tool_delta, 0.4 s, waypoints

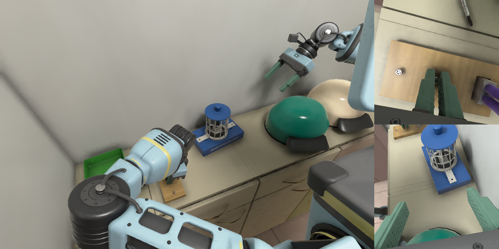R 306 437 645, -68 70 -24, -34 0 94, 80. L -105 657 377, -29 95 -10, -37 -1 93, 7. Base. Camera 690, -4 71 71, 100 6 0

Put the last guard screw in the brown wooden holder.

R500500500 L500500501500501500513
